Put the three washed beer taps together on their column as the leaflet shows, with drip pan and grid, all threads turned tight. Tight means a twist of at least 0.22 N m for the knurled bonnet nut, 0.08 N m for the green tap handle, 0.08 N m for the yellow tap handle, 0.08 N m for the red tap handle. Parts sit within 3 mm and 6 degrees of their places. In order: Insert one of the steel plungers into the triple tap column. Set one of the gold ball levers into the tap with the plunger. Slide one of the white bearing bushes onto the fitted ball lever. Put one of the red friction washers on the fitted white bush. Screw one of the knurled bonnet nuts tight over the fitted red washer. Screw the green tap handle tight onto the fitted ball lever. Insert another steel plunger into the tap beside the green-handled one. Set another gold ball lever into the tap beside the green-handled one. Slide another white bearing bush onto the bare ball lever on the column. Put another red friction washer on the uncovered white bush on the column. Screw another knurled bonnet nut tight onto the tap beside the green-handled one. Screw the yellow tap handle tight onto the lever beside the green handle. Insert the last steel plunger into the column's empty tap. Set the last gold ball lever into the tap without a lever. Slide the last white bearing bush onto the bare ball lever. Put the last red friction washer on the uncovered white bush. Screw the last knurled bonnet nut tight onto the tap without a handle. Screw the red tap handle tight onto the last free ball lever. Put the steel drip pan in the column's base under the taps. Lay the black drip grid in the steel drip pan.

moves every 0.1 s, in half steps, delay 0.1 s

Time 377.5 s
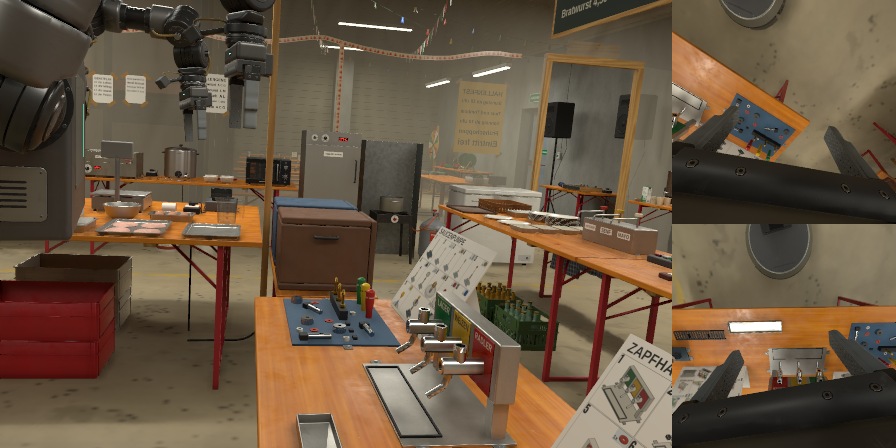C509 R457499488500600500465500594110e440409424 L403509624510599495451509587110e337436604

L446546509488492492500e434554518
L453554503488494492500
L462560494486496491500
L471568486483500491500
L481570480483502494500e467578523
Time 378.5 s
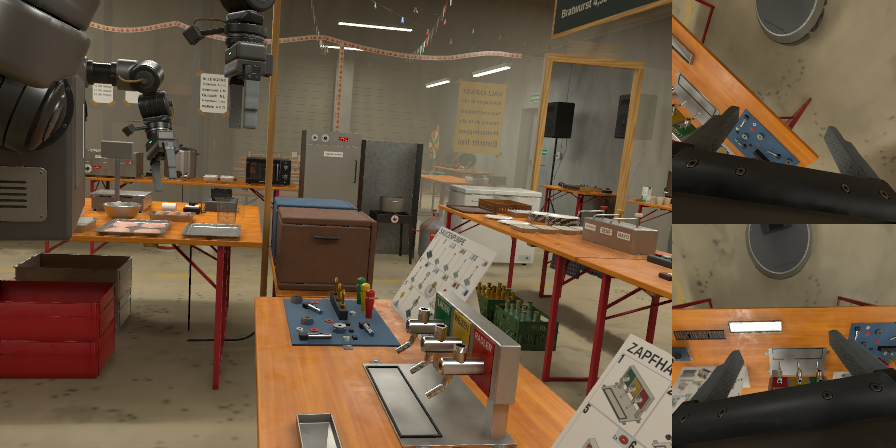C509 R457499488500600500465500594110e440409424 L387540619524593470448538576110e314472614

L517556457486502502500e513566520
R501500499 L523552454486504502500e521558519
L529546451487506504500e530554521
L530540450488508505500e539548521
L531534452491510505500e545540521
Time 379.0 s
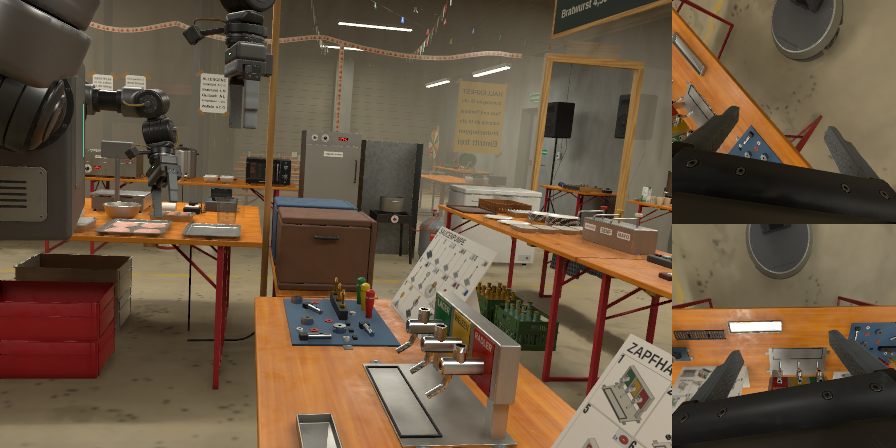C509 R457499488500600500465500594110e440409423 L391554608521588458448547571110e318488619

L530528456494512505500e547530519
L528522460498512507500
L525518463500512508500
L524512470503514509500e552512515
Re501498501 L521508475507514507500e553494513
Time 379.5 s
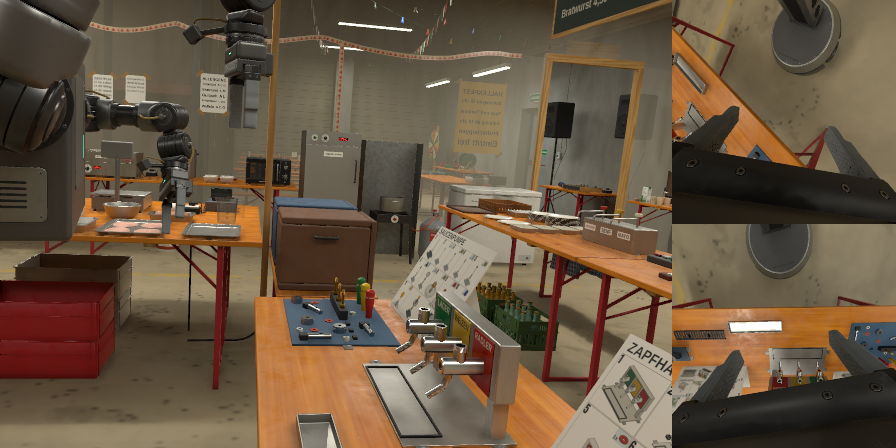C509 R457499488500600500465500594110e440409423 L399561597511587452452547574110e330496624

L519504482510514507500e549482512
L515500486511514509500e551476510
L512496492512512510500e551470507
L507494499515508510500e541468506
L504492507517508509500
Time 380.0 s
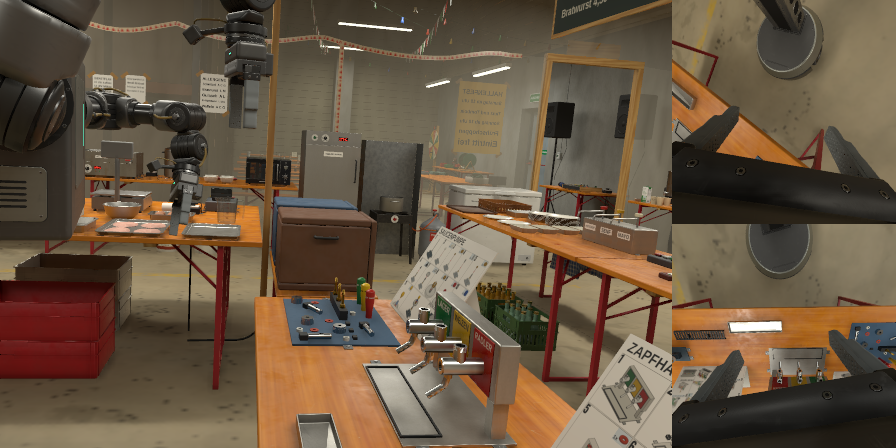C509 R457499488500600500465500594110e440409424 L403562593499591459458537583110e343492626

L500490511517508509500e534464501
L497488514517506509500e531458498
L497484517515504508500e526454495
L495484518515502508500e520462495
L494484520517502506500e519464494
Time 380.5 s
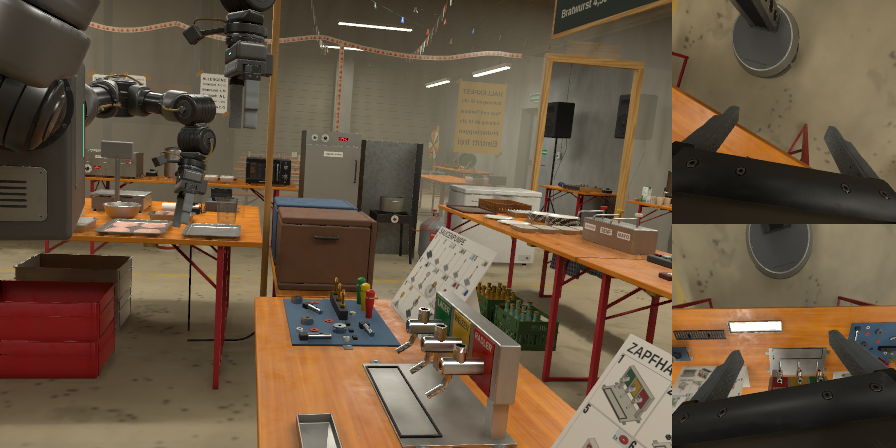C509 R457499488500600500465500594110e440409424 L403560596490596473461521590110e352482626

L492484521517502506500e512462495
L491484522514500506500e510464493
L491484519513500505500e507470493
L492486518511500503500e504474493
L492486515508500503500e504476493
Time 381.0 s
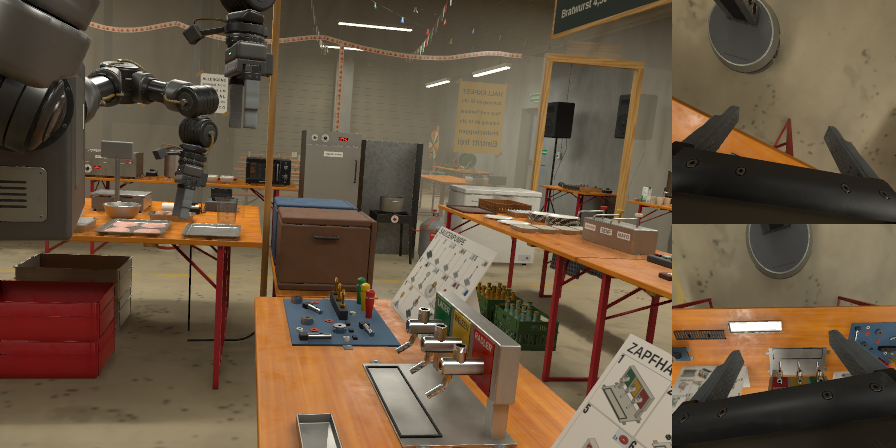C509 R457499488500600500465500594110e440409423 L401556601485598485461507592110e355473625

L494488514508498503500e503480494
L495490510507498502500e502484496
L496494507504500502500
hold
L499500501501500501500
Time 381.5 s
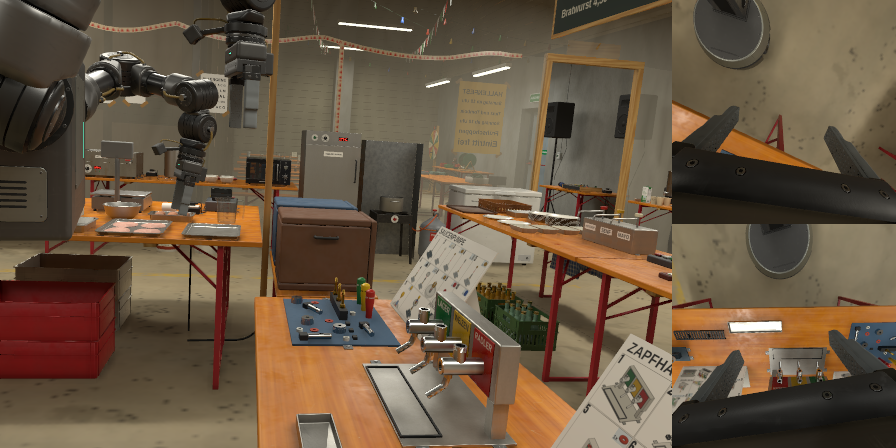C509 R457499488500600500465500594110e440409423 L400553604483598492460501592110e355469624

hold
hold
hold
B507500506
B518500517
